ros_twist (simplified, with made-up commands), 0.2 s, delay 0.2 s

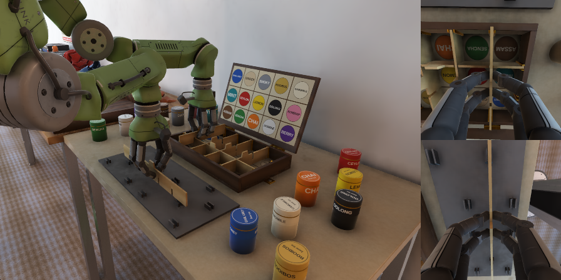R 301 -52 827, 0 0 -100, -100 2 0, 0, tips 18 -7 146, 18 7 146, -18 7 146, -18 -7 146. L 551 56 833, -2 -1 -100, 3 100 -2, 0, tips 19 7 146, 18 -7 147, -18 -7 146, -18 8 146. Base. Camera -14 -642 1189, 60 70 -39, 76 -65 1

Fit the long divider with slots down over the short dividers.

right_twist: {linear: {x: 0.002, y: 0.001, z: 0.094}, angular: {x: 0.02, y: -0.02, z: -0.09}}
right_gripper: {position: 0.000}
right_thumb: {thumb_x: 0.000, thumb_y: 0.000, thumb_z: 0.000}
right_index: {index_x: 0.000, index_y: 0.000, index_z: 0.000}
right_middle: {middle_x: 0.000, middle_y: 0.000, middle_z: 0.000}
right_ring: {ring_x: 0.000, ring_y: 0.000, ring_z: 0.000}
left_twist: {linear: {x: 0.001, y: 0.003, z: -0.039}, angular: {x: 0.00, y: 0.00, z: 0.00}}
left_gripper: {position: 0.000}
left_thumb: {thumb_x: 0.000, thumb_y: 0.000, thumb_z: 0.000}
left_index: {index_x: 0.000, index_y: 0.000, index_z: 0.000}
left_middle: {middle_x: 0.000, middle_y: 0.000, middle_z: 0.000}
left_ring: {ring_x: 0.000, ring_y: 0.000, ring_z: 0.000}
cmd_vel: {linear: {x: 0.000, y: 0.000}, angular: {z: 0.00}}
